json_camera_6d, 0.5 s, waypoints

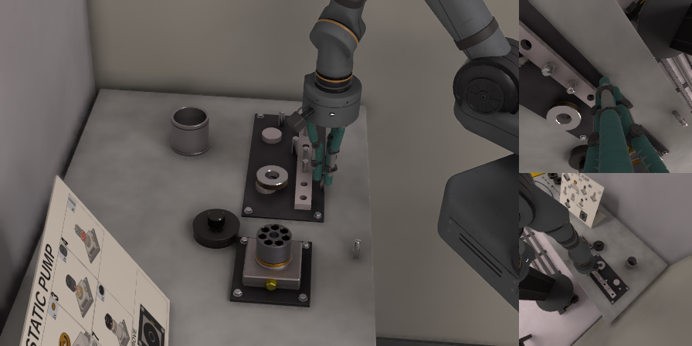R 121 2 1602, -3 79 62, 100 5 -3, 10. Camera 1880, 3 -79 -62
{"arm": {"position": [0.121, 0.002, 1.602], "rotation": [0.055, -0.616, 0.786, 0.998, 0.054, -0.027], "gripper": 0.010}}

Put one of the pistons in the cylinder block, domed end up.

{"arm": {"position": [0.101, -0.008, 1.536], "rotation": [0.055, -0.617, 0.785, 0.998, 0.055, -0.026], "gripper": 0.006}}
